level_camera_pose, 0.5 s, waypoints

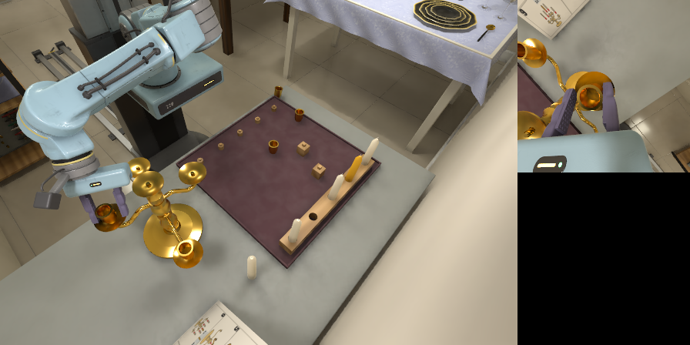R -293 483 237, 14 85 -50, -96 -1 -29, 40. Camera 684, 2 82 58, 100 -2 0
R427621309514585450404499471040

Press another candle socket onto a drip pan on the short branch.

R425615313514585450404499471040
